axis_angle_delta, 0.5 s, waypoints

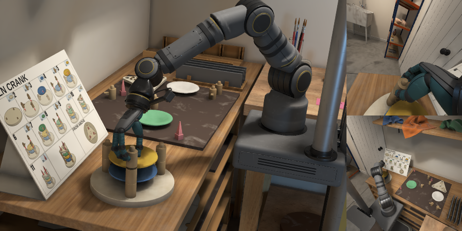R 386 443 993, -31 20 -93, 54 84 0, 21, tips 11 23 104, 17 56 105, 4 57 105. Base. Camera -5 1542 1589, 24 -89 -39, -96 -28 6

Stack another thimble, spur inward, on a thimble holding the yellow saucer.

position: 0.0 0.0 -0.6; rotation: 0.45 0.86 -0.22 0.9; gripper: 2.0; thumb: 0.0 -0.1 0.0; index: 0.0 0.0 0.0
base: 0.0 0.0 0.0
